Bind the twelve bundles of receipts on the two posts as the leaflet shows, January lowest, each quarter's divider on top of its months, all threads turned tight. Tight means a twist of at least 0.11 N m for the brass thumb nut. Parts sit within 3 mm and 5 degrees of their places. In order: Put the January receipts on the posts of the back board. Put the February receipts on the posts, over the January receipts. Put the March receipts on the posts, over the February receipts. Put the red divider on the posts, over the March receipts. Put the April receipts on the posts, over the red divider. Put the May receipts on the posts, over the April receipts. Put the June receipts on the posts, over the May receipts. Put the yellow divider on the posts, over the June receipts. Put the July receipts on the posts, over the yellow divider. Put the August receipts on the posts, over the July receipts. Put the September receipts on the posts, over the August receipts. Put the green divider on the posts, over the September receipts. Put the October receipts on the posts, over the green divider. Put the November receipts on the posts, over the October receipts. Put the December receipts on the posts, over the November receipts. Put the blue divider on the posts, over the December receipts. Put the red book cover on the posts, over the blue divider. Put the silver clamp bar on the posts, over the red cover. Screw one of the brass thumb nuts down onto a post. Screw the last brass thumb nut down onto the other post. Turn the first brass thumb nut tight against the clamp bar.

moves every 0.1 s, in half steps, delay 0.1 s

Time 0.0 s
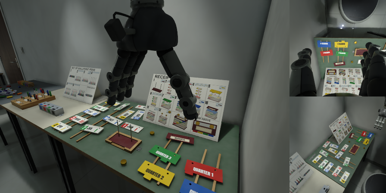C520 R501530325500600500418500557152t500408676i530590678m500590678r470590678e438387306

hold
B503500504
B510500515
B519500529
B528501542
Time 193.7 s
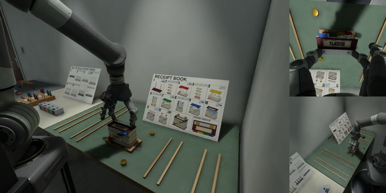C520 R472581398501600503416499554090t500441676i530598675m500554678r470595676e402458350

hold
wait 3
R498500501
hold
hold
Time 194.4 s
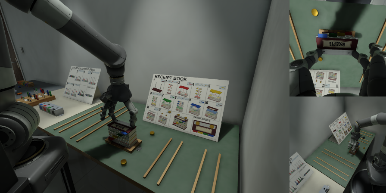C520 R471582398501600503416499554090t500441676i530598675m500554678r470595676e402458350

hold
Rt500509501i500502499m500482499r500501499
R499500498t500501503i500508495m500496503r500509495
Rt500483504i500514492m500516504r500517491
Rt500471500i500523484m500529501r500517490
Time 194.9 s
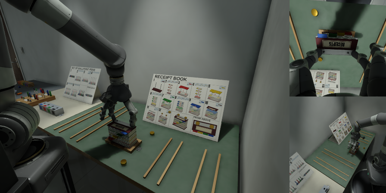C520 R471582398501600503416499554089t500440678i530602673m500552680r470599674e402458350

Rt500474498i500519486m500534497r500518488
Rt500484497m500523496r500513490
Rt500494498m500512497r500511491
Rt500495499i500502498
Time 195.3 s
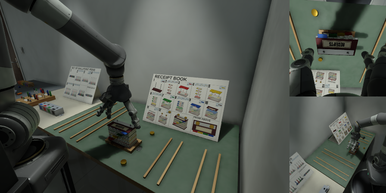C520 R471582398501600503416499554151t500413678i530623659m500588679r470620661e401458350

Rt500495498
R500494500t500504499i500501499m500492500
R499484498t500510499m500488500
R501476487500498500500t500510499m500489500
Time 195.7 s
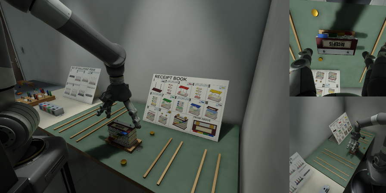C520 R471581398501600503416499554149t500413677i530622659m500585679r470624657e401458350

R503472469t500509499m500490499
R505478445498498501500t500507499m500489499
R507490421499496503500t500507500m500489500
R509508407499496503500t500506500m500488500e480500497
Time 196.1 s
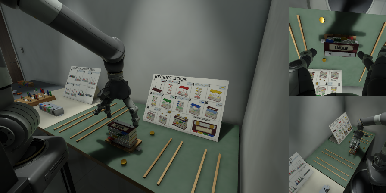C520 R472576388501600503415499552123t500424676i530623659m500570678r470625657e395458348

R510526405498496501500t500507499m500487500e494500502
R508546416496496501500t500507500m500488500e515500501
R507566431496496501500t500508500m500488500
R505576451t500509500m500488500
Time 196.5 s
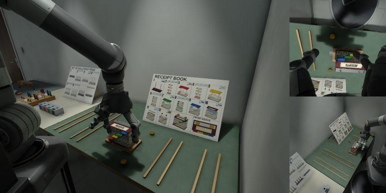C520 R474583369500600503413498549101t500431676i530623659m500556678r470625657e394458347

R503574469496498501500t500509500m500488500
R500560483t500510500m500488500
R500538494497498499500t500510500m500488500
R499518498499498498500t500510500m500488500
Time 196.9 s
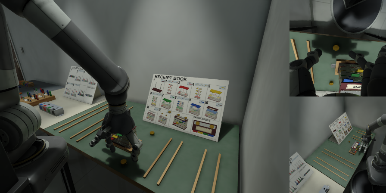C520 R474598362498600501412498548077t500441676i530623659m500542678r470625657e407458348

R500506500t500509500m500489500
R500502500t500511500m500495500
Rt500512500m500496500
Rt500512500
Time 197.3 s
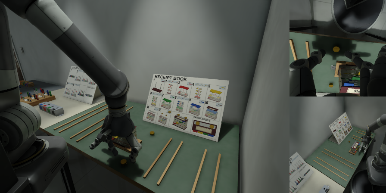C520 R474599362499600501412499547055t500452676i530623659m500531678r470625657e409459348

Rt500512500m500498500
hold
Rt500503499i500501499m500494499r500499501
Rt500503499i500502498m500499500r500500499
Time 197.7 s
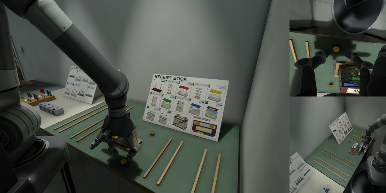C520 R474599362499600501412499547041t500464676i530623659m500529678r470625657e409459348

R502502499m500499500r500500499
R504506499t500505499i500501499m500496499r500498502
R504510499t500504500i500502498m500501500r500501500
R504514499t500504500
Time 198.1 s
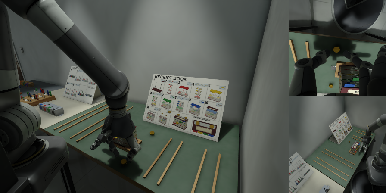C520 R475600362499600501412499547035t500467675i530622660m500525677r470624657e410459348

R501516497t500501500m500499500r500499500
R499516498m500501501r500500499
R500514500t500501500m500498500r500500499
R500514500i500504496m500502500r500502499
